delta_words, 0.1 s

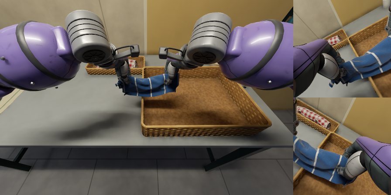R 81 283 333, -13 99 0, 0 0 100, 2, tips 16 40 122, 21 57 124, 4 57 124, -12 54 122. L -73 279 332, 13 99 1, 4 0 -100, 0, tips 15 -42 123, 21 -55 126, 4 -52 125, -13 -47 121. Base. Head 0 49. Camera 460, 0 75 66, 100 0 0

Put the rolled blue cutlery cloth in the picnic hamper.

R right 0 tipaway 0 close 2t500505499i500496498m500500500r500500500 L right 0t503480491i499516494m500507497r500500500 B500495500
